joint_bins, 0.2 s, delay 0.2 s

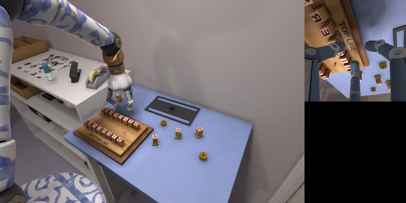R joints -42 37 -27 95 14 55 59, 508 166 82, -3 -10 -99, 67 -74 5, 41, tips 0 -29 146, 25 14 146, -25 14 147. Torso joints 513. Base. Camera 131 -263 510, 64 49 -60, 57 -82 -6

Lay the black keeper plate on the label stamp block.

158 142 142 99 126 136 73 74 128 128 128 128 128 128 128 128 128 128 128 128 128
